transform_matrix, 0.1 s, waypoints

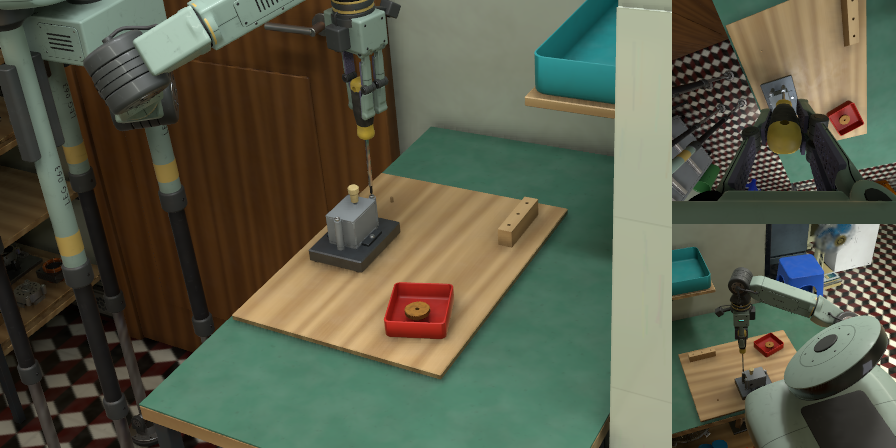R 647 43 263, 0 0 -100, 95 -30 0, 31. Base. Camera 1503 -1283 1008, -49 70 -52, 85 52 -11
matrix: 0.299 0.954 0.001 0.647 0.954 -0.299 0.001 0.043 0.001 0.000 -1.000 0.263; gripper: 0.031
base: 0.000 0.000 0.000

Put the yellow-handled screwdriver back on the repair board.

matrix: 0.300 0.954 0.000 0.651 0.954 -0.300 0.000 0.045 0.000 0.000 -1.000 0.283; gripper: 0.000
